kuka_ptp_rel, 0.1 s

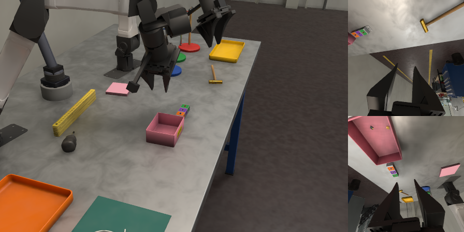R joints 41 34 63 67 65 -57, 383 30 913, -9 48 -87, -98 -19 -1, 40. L joints -4 -1 97 52 80 -19, 420 310 972, 53 -13 -84, 29 96 3, 40. Camera 839 -708 1340, -41 75 -51, 87 49 2

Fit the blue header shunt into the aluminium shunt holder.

R: PTP_REL {A1 -0.06, A2 -0.72, A3 0.67, A4 0.32, A5 0.00, A6 -0.06}
